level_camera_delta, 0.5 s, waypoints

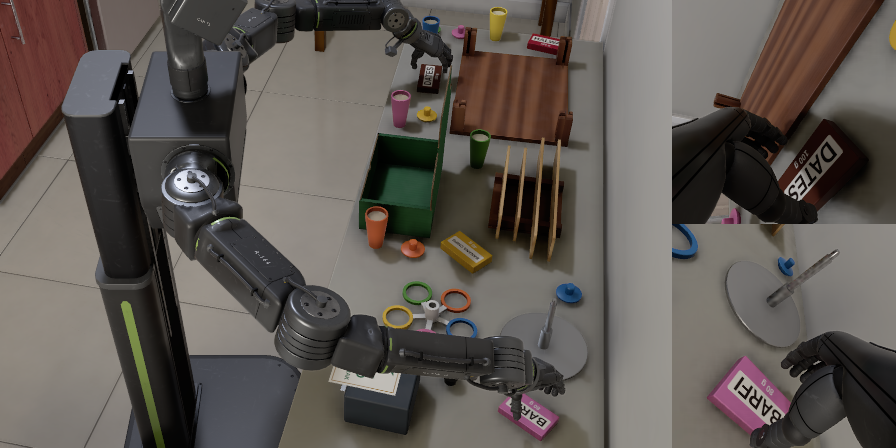R 320 1211 866, 12 99 -12, 68 1 73, 64, tips 13 2 105, 17 80 106, 3 79 105, -10 79 102, -24 79 90. L 232 1210 1885, 6 94 34, -99 0 17, 64, tips 13 -3 105, 18 -79 106, 3 -79 105, -10 -79 102, -23 -79 90. Base. Camera 1257, 0 68 73, 100 0 0

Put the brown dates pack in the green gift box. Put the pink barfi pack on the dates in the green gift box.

R501530499500500500500t500498500i500498500m500498500r500500500l500500500 L500530499500500500501t500502500i500501500m500500500r500500500l500498499 B500500500
